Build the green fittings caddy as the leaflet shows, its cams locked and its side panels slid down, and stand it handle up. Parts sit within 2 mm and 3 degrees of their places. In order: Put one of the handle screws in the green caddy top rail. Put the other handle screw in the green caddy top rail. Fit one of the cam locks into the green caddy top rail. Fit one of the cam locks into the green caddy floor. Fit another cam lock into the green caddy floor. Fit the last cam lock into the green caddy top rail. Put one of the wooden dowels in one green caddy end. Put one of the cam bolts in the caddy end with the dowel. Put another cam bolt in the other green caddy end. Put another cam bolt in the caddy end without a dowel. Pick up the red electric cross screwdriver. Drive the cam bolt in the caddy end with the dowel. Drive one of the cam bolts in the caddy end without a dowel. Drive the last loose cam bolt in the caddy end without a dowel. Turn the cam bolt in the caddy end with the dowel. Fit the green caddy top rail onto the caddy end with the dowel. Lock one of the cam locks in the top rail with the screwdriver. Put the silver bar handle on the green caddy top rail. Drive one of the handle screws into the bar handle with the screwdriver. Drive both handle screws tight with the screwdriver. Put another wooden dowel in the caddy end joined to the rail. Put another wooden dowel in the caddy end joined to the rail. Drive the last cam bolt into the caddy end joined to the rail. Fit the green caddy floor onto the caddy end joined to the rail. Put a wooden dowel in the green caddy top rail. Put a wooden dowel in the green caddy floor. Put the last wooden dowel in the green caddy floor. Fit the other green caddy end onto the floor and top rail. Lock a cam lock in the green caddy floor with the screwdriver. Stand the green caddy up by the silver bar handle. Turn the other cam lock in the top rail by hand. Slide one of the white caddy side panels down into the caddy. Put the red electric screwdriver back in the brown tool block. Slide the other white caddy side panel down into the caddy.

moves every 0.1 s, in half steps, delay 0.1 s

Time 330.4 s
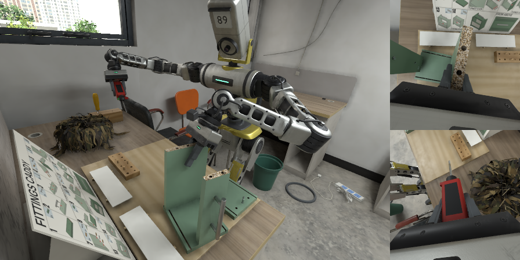C525 R408574503527583452412501452042e449544572 L500586372456586474450500587016e592561378

L480556486
L480556486
L486554489
L501554496
L514554503
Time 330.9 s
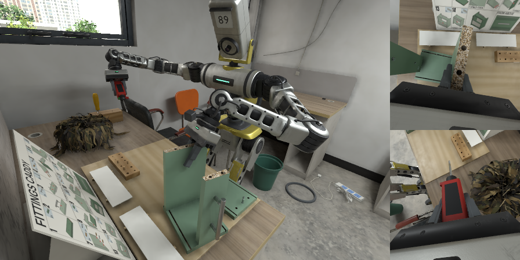C525 R409574503527583452412501452042e449544572 L499587372457587475450500587016e590561378

L514554506
L508554503
L493556493
L480556486
L480554486
